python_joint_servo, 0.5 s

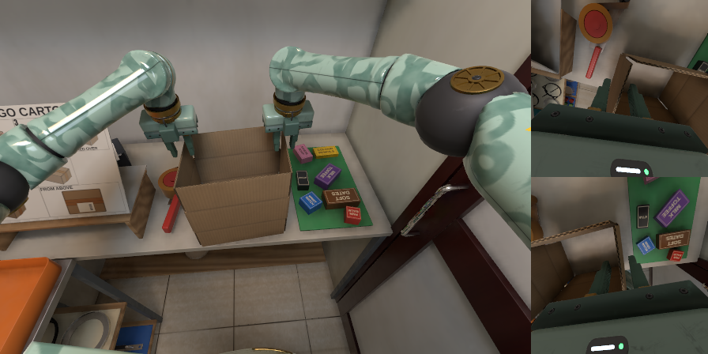R joints 97 -4 -113 45 130 -85 -123, 586 -2 266, 11 2 -99, 25 -97 1, 32. L joints 67 39 -58 88 107 -123 -82, 533 255 273, 12 2 -99, 25 -97 2, 32. Torso joints 457. Base. Head 5 49. Camera 110 7 672, 66 6 -75, 9 -100 0
right.servo_j([1.687, -0.078, -1.969, 0.780, 2.270, -1.484, -2.145])
right.gripper.move(0.032)
left.servo_j([1.169, 0.674, -1.006, 1.539, 1.859, -2.153, -1.439])
left.gripper.move(0.032)
torso.move(0.457)
base.move(0.000, 0.000, 0.000)
head.move(0.086, 0.847)

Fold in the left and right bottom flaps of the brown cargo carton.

right.servo_j([1.719, 0.156, -1.829, 0.923, 2.502, -1.526, -2.225])
right.gripper.move(0.000)
left.servo_j([1.234, 0.674, -0.865, 1.425, 2.119, -2.118, -1.579])
left.gripper.move(0.108)
torso.move(0.454)
